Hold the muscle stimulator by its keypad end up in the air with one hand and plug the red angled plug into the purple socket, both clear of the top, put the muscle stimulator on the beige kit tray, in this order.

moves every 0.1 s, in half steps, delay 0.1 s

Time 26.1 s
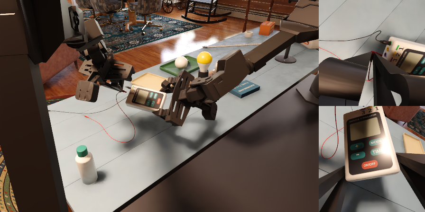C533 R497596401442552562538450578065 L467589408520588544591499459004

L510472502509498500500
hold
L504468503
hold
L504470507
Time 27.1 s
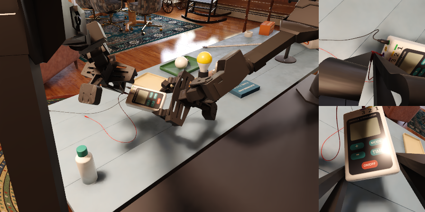C533 R497596401442552562538450578065 L469591407520587544592499460004

L509498504503500501500
L506500503
L508502502500500500500
L508500502
L508498502
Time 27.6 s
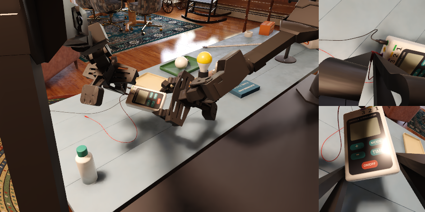C533 R497596401442552562538450578065 L469592407520587544592500460004

L508496502502502499500
hold
hold
R488458499498498510500 L514484501504502498500
R485450506499500512500 L522478502
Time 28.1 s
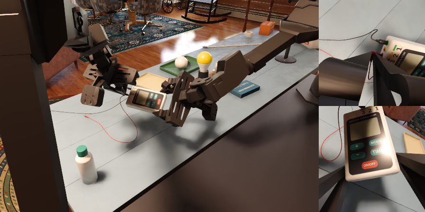C533 R497596401442553562538450578065 L470592407520588544592499461004

R483446511 L530478500504504498500
R482444517 L538478498504506498500
L538478498
hold
hold
R478440523500502513500 L547480495503508496500
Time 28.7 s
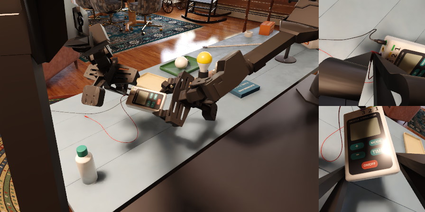C533 R497596401442553562538450578065 L470592407520588544592499461004

R476436531501502515500 L562482492502510495500
R470432541 L579484487499514494500
R466426552502504517500 L597486482498518492500
R463422563503506519500 L612488477495520491500
R459418572 L626490474495522491500
R457416577504508520500 L633490472495524491500
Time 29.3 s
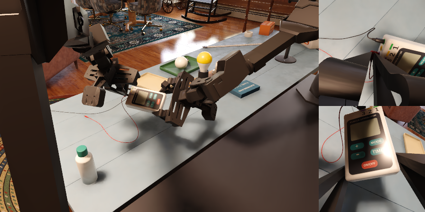C533 R497596401442552562538450578065 L471593407521588543592497461004

R456416580 L635490473495526491500
hold
hold
R464426560502506517500 L604484483499520494500
R471434540501504515500 L571480494502514495500
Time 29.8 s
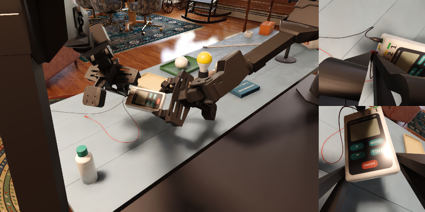C533 R497596401442552562538449578065 L471593406521588542592497461004

R479444520500502513500 L538476500504508498500
R488452502498500510500 L511472508506502499510
R488454499 L505472509506500499509
R489454501 L506470508
L503456501
L497440490507498501512
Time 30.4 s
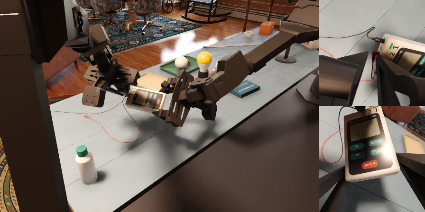C533 R497596400442552562537449578065 L470593406521588542592497462013

L489410479
R487454505498500510500 L490382464509500500516
L485366458
R489456508 L474364460511500499500
R491460530493502508500 L476390472
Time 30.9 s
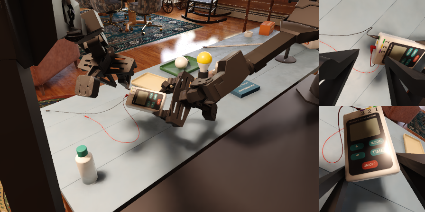C533 R497596400441552562537449578065 L469581401521588542592497461040

R493468560489506506500 L483418489512498501500
R496472599480512506500
R493472631475516509500
R489474646470518512500
R486478648469518514500
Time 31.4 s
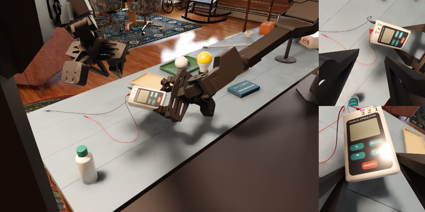C533 R498600411445557561539453580065 L466572397521588543592497462040

R488478643466518518500
R487476638466518521500
R487474638465520523500
R484474640468522524500
R488488643468524526500
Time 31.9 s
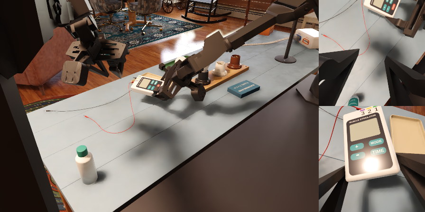C533 R497605439449567554551473582065 L466572397521588543592497462040

R490500639470524525500
R493504624474520523500
R494502603477516521500
R495500575483512516500
R494492548489508513500
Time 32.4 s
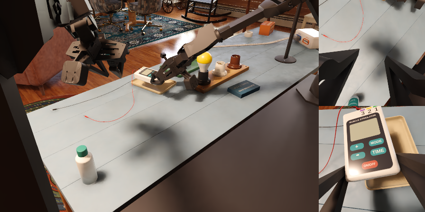C533 R496610465448571549565495576065 L466572397521588543592497462040

R494486526
hold
hold
R493480504498502505500
hold
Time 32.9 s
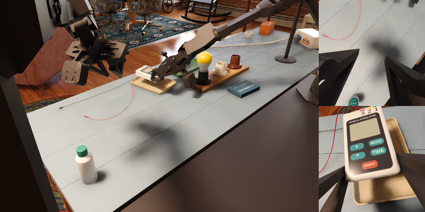C533 R496611471448571547567501574065 L466572397521588543592497462040

hold
hold
R500490500499502503500
R508500494497502499500
R517508493496504497500
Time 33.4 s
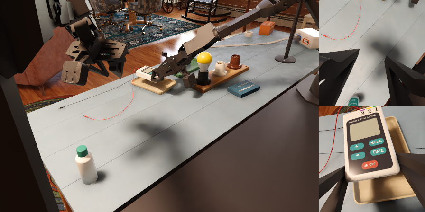C533 R497612471448572546568502573065 L466572397521588543592497462040

R519512492496504497500
R514512492
R505510493
R498508492
R494504492
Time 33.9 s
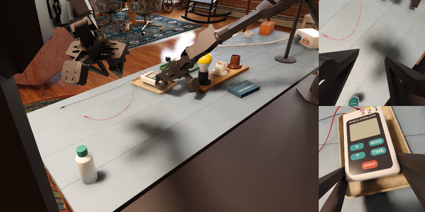C533 R501618470452575546570501571065 L466572397521588543592497462040

R492502493
R490500494
R490500494
R490504494
hold
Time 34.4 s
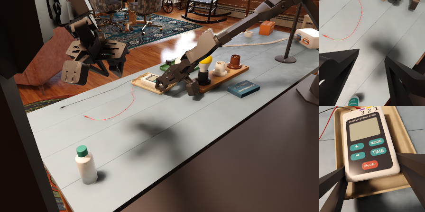C533 R501620470451574546570502571065 L466572397521588543592497462040

hold
hold
hold
hold
hold
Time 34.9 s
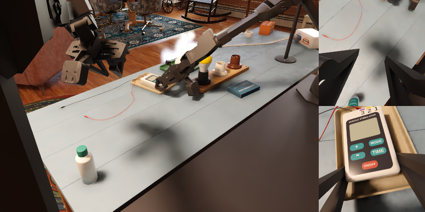C533 R500620470451574546570502571065 L466572397521588543592497462040

hold
hold
hold
R496496493498498501510
R495492491
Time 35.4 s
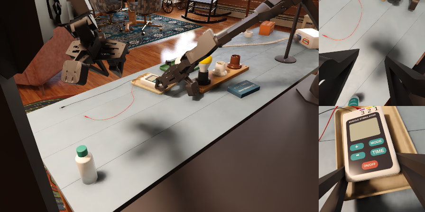C533 R500620470451574546570502571065 L466572397521588543592497462040

R495490491
R495486491
R494464489500498504500
R494438489501498506500
R495412487
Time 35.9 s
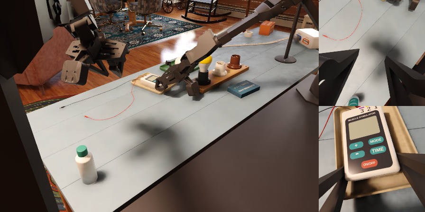C533 R501621470451575545570502571066 L466572397521588543592497462040

R495384482
R494362472501498511500
R494350458502498512500
R499344444
R504348435
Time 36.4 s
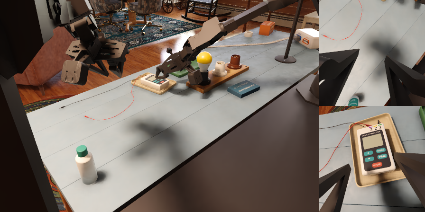C533 R502605466451574546570502571066 L466572397521588543592497462040

R507370440500498509500
R505398454
R500424475
hold
hold
